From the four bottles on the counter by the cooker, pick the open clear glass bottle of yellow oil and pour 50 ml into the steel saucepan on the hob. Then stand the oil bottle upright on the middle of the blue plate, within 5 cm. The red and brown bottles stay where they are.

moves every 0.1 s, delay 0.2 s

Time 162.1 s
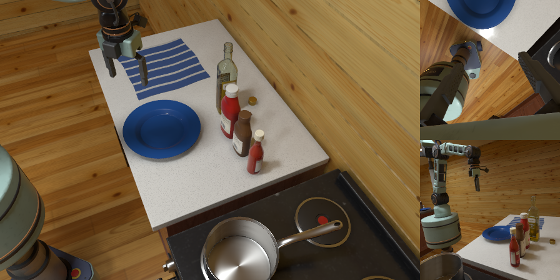C552 R449652416500600500593500464080e361569390

hold
R501502501501501499500
R503504503502502498500
R507510508503504495500
R512517513505506491500
R517525519507509488500
R521531524510511485500
R524533526511512483500
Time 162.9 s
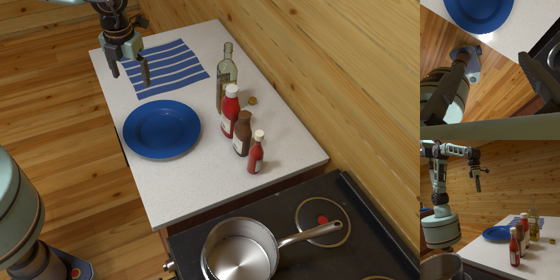C552 R451655419506600504592496460080e361569391

R526535528512513482500
R526534528512513482500
R526534527512514482500
R526534527512514481500
R525534527511514481500
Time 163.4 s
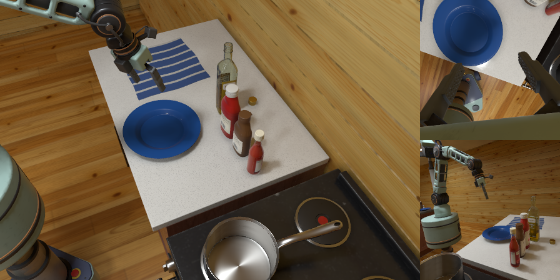C552 R461669430530594515581483444080e363570393

R525533527512513481500
R525531526512512482500
R524529526513511482500
R523526526514511482500
R522523526515509481500
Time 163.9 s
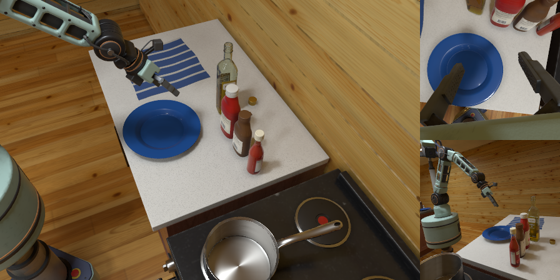C552 R471682440555581521564476427080e370575402

R521520526515508481500
R521518526516507481500
R520516526516507481500
R519516525516506481500
R519515525516506481500
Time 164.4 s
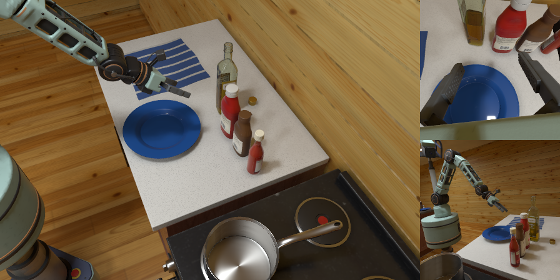C552 R480691451576559528548478415080e380584411

R519515524516506481500
R518515525516506481500
R518515524516506481500
R517515523516506481500
R516514521516506482500
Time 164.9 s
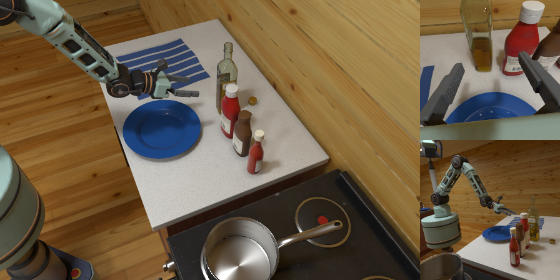C552 R488697461590531530536486408080e392599420

R514513519514505484500
R511511516511504487500
R507508511508503490500
R504505507505502494500
hold
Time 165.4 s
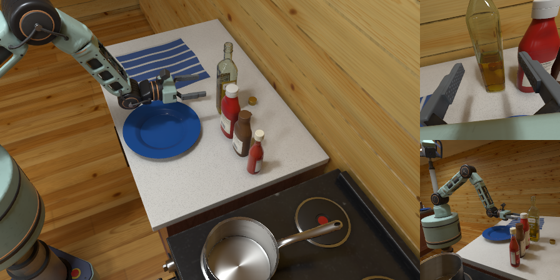C552 R494703469596505527527498404080e400617429

hold
R500499500501500499500
hold
hold
hold
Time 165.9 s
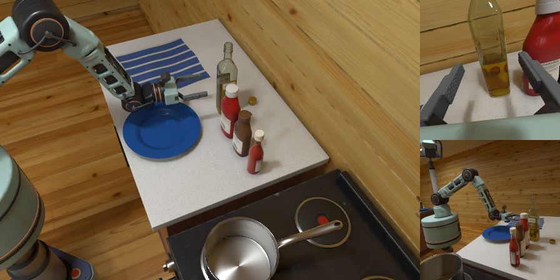C552 R495704470597500526526500403080e401620430

R506500501
R513502503
R525503506
R535504508
R542505510
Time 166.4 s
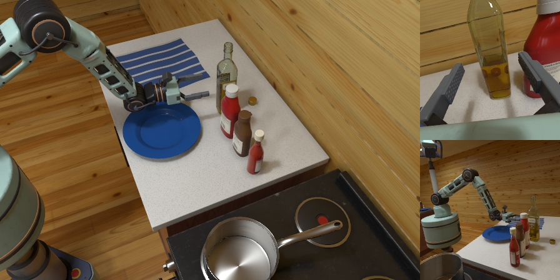C552 R498704471597500526526500403080e402622430

R544504511
R541504511
R535502509
R527501507
R518500504
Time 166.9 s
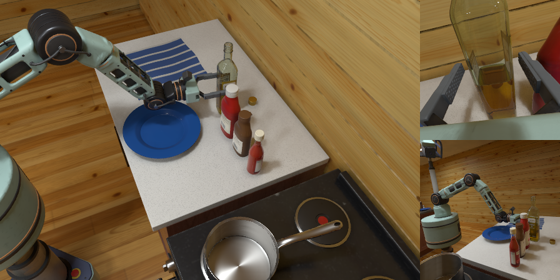C552 R514706475597500526526500403080e406632430

R510499503
hold
hold
R500499500500500500460
R500499500500500500460
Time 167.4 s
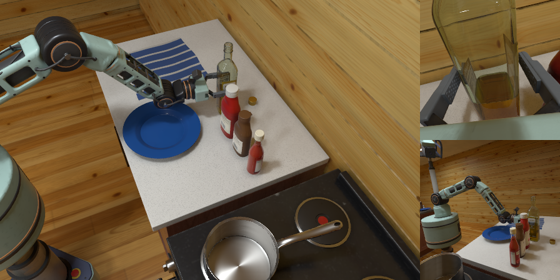C552 R519706476597500526526500403080e407635430

R500499500500500500460
hold
R500500499500500500460
R500500500500500500460
R500500500500500500490
R500500500500500500490
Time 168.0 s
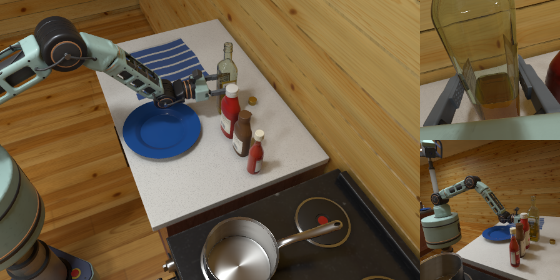C552 R519706476597500526526500403061e407635430

R500500500500500500490
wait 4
R499495500
R498488499
R492475498
R486462496e490464493
R483460495
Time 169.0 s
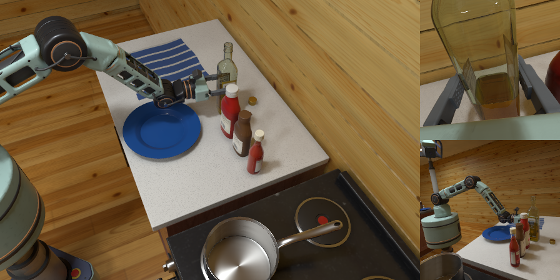C552 R519705476597501526526500403061e406632430

R484466495
R489478496
R494487498
hold
hold
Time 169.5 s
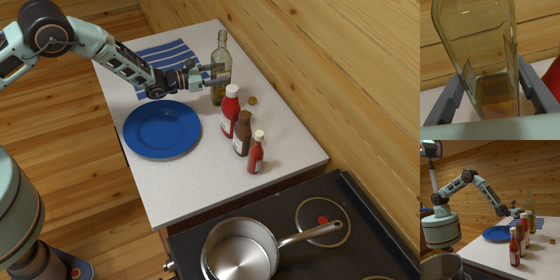C552 R513693475597501526526500403061e403620427

hold
hold
hold
hold
R499497499
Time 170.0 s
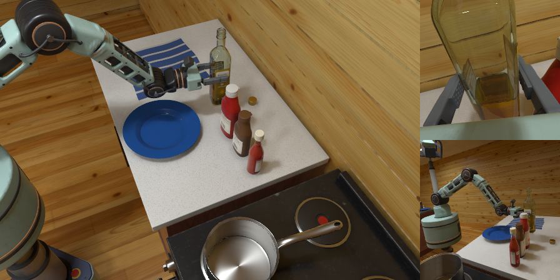C552 R513692475597500526526500403061e402620427

hold
hold
hold
hold
R497498504
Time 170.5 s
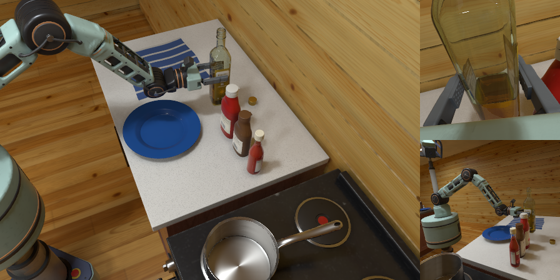C552 R513692475597500526526500403061e402620427

R494498509501501500500
R487498518502501500500
R482497524504502500500
R476497524507502501500
R474497517509502502500
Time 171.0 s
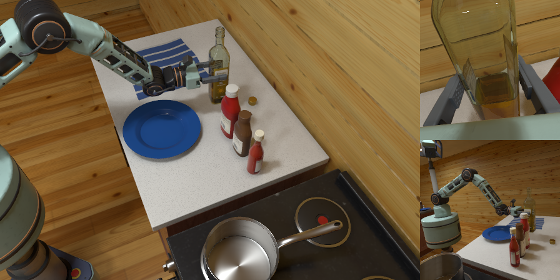C552 R511692478597500525525501403061e401620430

R475498499513502502500
R477498480517502503500
R481499458520503503500
R484499442522502504500e509480466
R487498430524503504500e511480458
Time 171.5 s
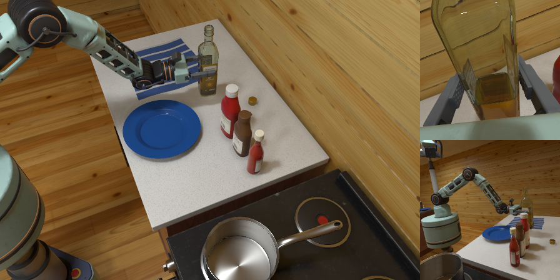C552 R501692480597500522522518404061e399616429

R487499425525502504500
R488499423525502504500
R487499424525502504500
R489499423525502505500
R491499424525503505500
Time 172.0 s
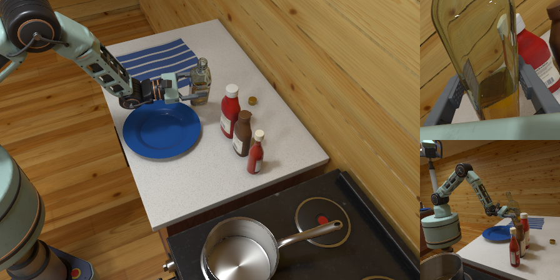C552 R496692453598499519517549414061e403608412

R496500425524502504500
R503500427523502504500e509495449
R512500429522502503500
R520500432521502503500
R526500435520502502500
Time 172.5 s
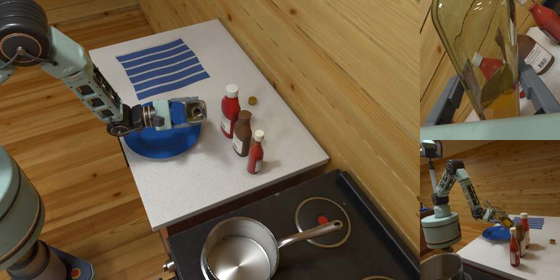C552 R494693423599500516511575434061e406605393

R531500436519502502500
R534500436519502502500
R535499437519502502500
R534500438519502503500
R533500441518502503500
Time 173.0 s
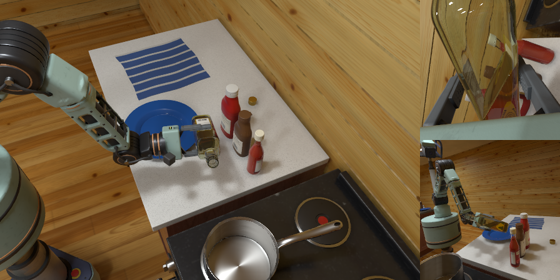C552 R506693398599499514507590457061e410608375

R529499447516501502500
R524500455514501501500
R517499467510501501500
R512499477507501501500
R506498487
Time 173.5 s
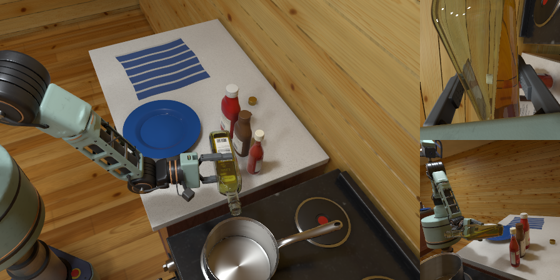C552 R518694376599500512503597478061e411613362

hold
hold
R500498500501500499500
R500498500
hold
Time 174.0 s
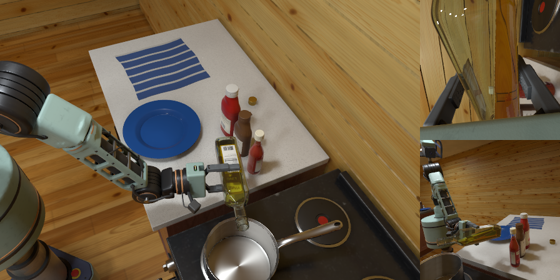C552 R520694372599500511502598482061e411614360

R499498500502500500500
R499497500503500500500
R499498500505500500500
R500498500506500500500
R499498500508500501500
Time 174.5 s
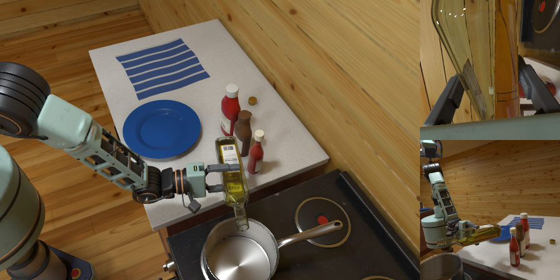C552 R520694372599500511502599484061e411614359

R499498500510500501500
R499498500511500501500
R499498500511500501500
R500498499509500501500
R500498499508500500500
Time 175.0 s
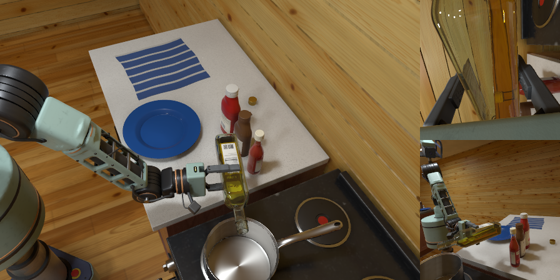C552 R520694372599500511500600495061e410614357

hold
hold
hold
R499498500501500500500
hold
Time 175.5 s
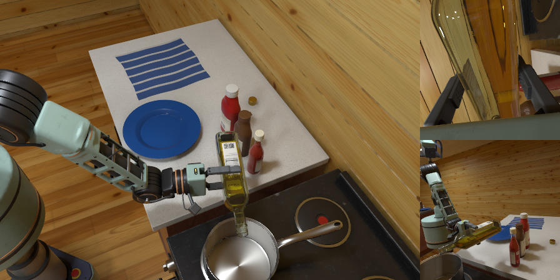C552 R521694372599500511500600503061e410615356

hold
hold
hold
hold
hold
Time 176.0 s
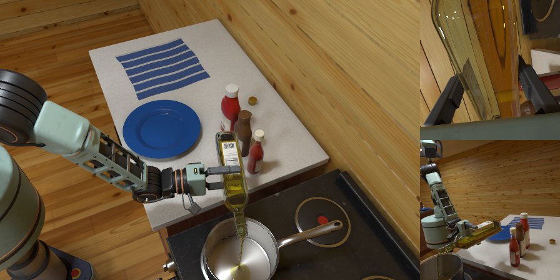C552 R520694372599500511499600504061e410614356

hold
hold
hold
hold
hold
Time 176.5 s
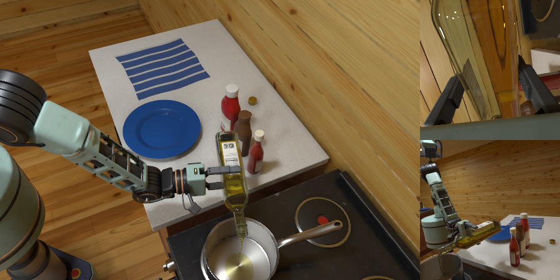C552 R520694372599500511499600504061e410614356

hold
hold
hold
hold
hold
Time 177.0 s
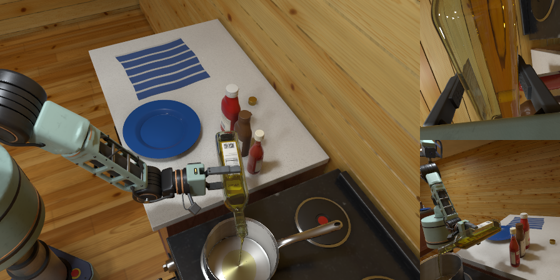C552 R520694372599500511499600504061e410614356

hold
hold
hold
hold
hold
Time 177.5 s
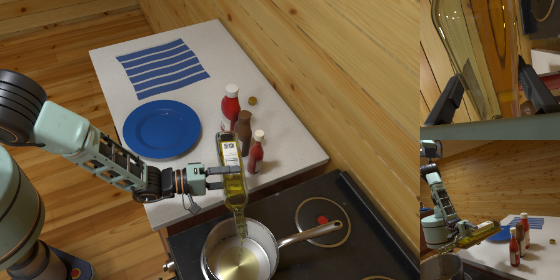C552 R520694372599500511499600504061e410614356

hold
hold
hold
hold
hold
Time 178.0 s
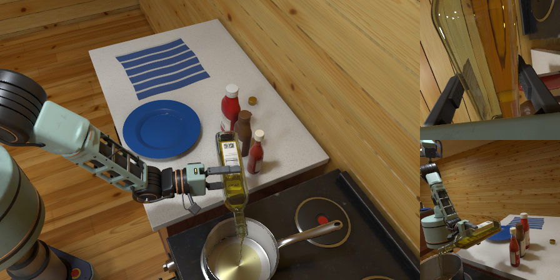C552 R520694372599500511499600504061e410614356

hold
hold
hold
hold
hold
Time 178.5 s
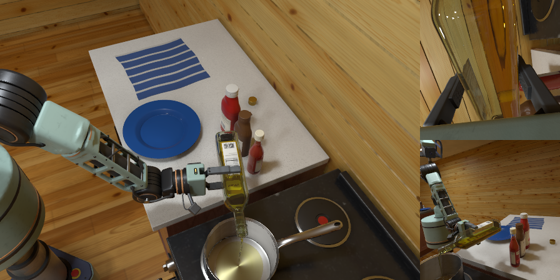C552 R520694372599500511499600504061e410614356

hold
hold
hold
R499498500498500499500
R499498500495500499500
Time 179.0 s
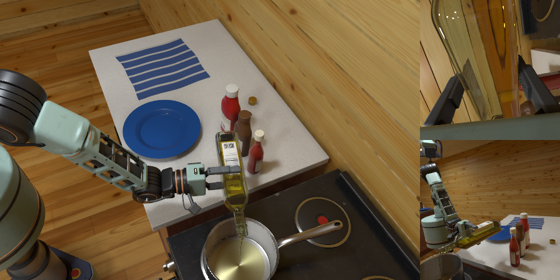C552 R520694372599500511499600504061e410614356

R499498500490500499500
R500498500486500498500
R500498500482500497500
R500498500478500497500
R499498500476500497500
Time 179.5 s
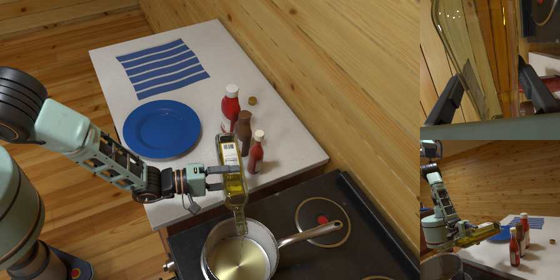C552 R520694372599500511501600492061e411614358

R499498501476500497500
R496498504476500497500
R493498508476501497500
R486498517476502498500
R477497528477503498500
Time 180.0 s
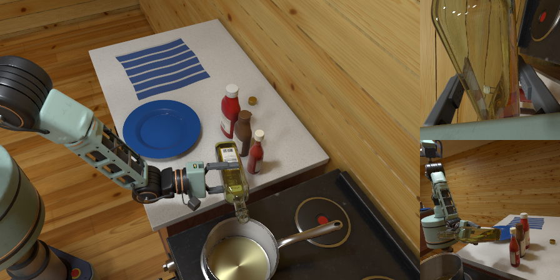C552 R520694372599500511504592460061e411613365

R468497541478503499500
R461496549478504499500
R457496555478504499500
R455496557478505499500
R454496558478505499500
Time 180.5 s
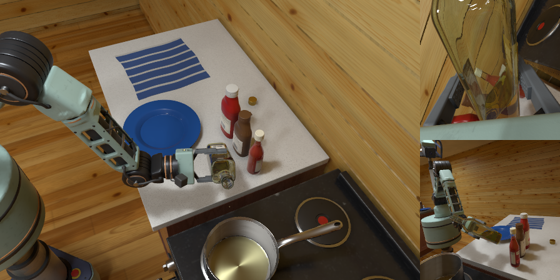C552 R510693386600502507504573432061e408606381

R454495558478505499500e483488549
R454495559478505499500e482490549
R454495558478505499500e481492548
R454497558478505500500e480494549
R455498557479505500500e480497549
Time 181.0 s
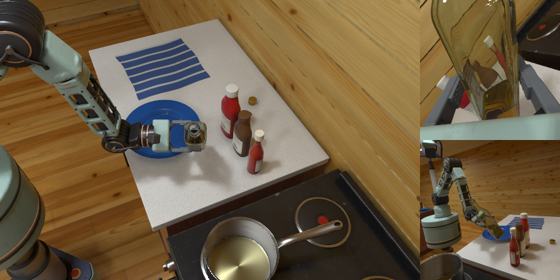C552 R492692408600501500499549413061e402602401

R457501554480505500500e481501547
R460504551481505500500e482505545
R463509547482505501500e485510542
R467511543484505501500e487513539
R471512538486505501500e489514535
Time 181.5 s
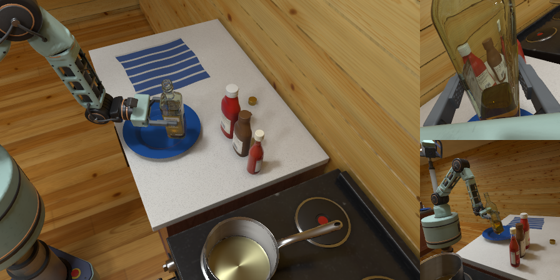C552 R475693430600501492492521403061e395602419

R475512533488504501500e491514530
R481509525491503501500
R487507518494502500500
R493503510496501500500
hold
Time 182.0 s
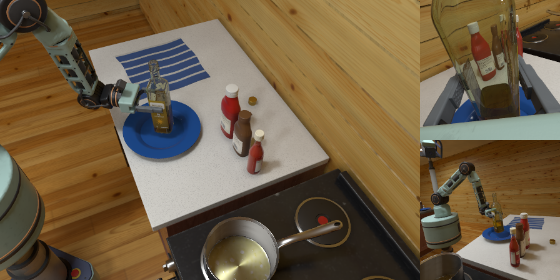C552 R465698444599501486486503401061e391607431

hold
hold
hold
hold
hold
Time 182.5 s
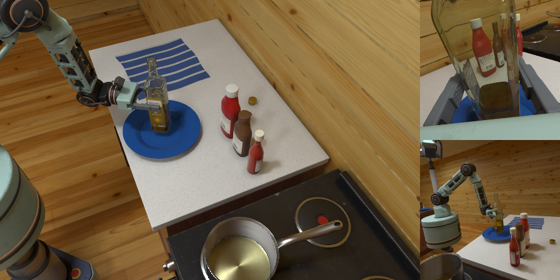C552 R464698446599500486486500401061e391608432

hold
hold
hold
hold
hold
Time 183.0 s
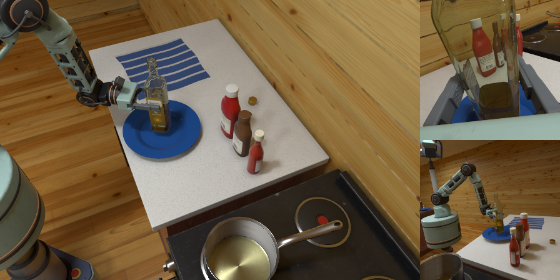C552 R464698446599500486486500401061e391608432

hold
hold
hold
hold
hold
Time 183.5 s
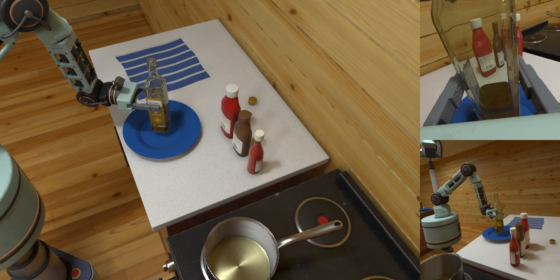C552 R464698446599500486486500401061e391608432

hold
hold
hold
hold
hold
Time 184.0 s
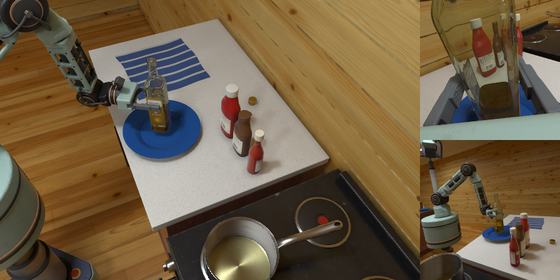C552 R464698446599500486486500401061e391608432

hold
hold
hold
hold
hold
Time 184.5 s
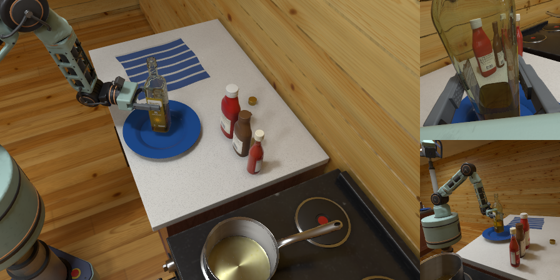C552 R464698446599500486486500401061e391608432

hold
hold
hold
hold
hold
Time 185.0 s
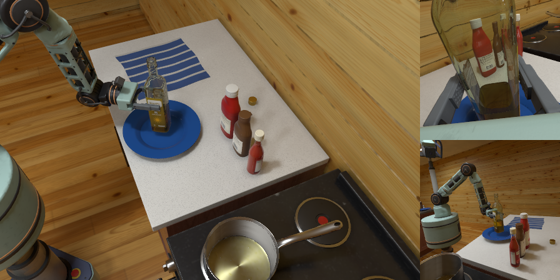C552 R464698446599500486486500401061e391608432

hold
hold
hold
hold
hold
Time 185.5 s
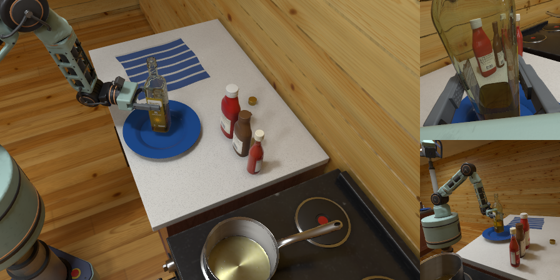C552 R464698446599500486486500401061e391608432

hold
hold
hold
hold
hold
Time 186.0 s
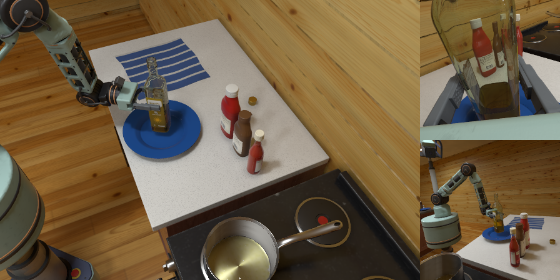C552 R464698446599500486486500401061e391608432

hold
hold
hold
hold
hold
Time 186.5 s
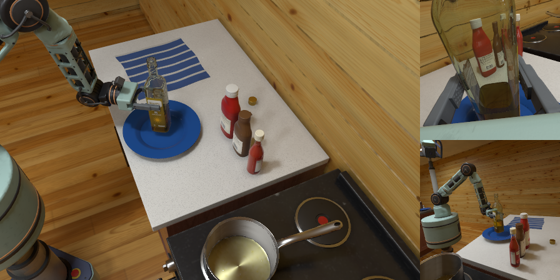C552 R464698446599500486486500401061e391608432

hold
hold
hold
hold
hold
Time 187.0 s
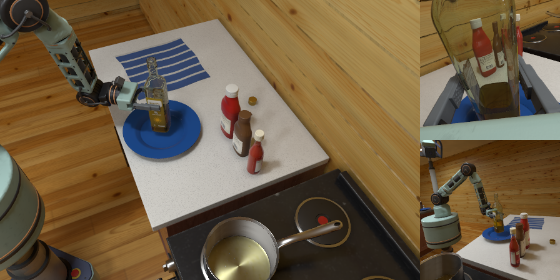C552 R464698446599500486486500401061e391608432

hold
hold
hold
hold
hold
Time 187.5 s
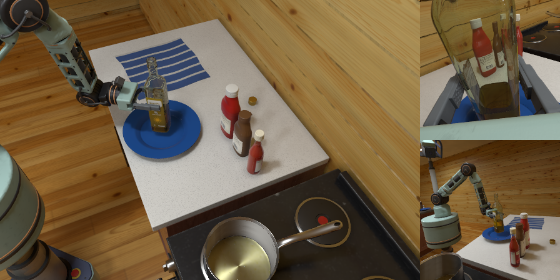C552 R464698446599500486486500401061e391608432

hold
hold
hold
hold
hold
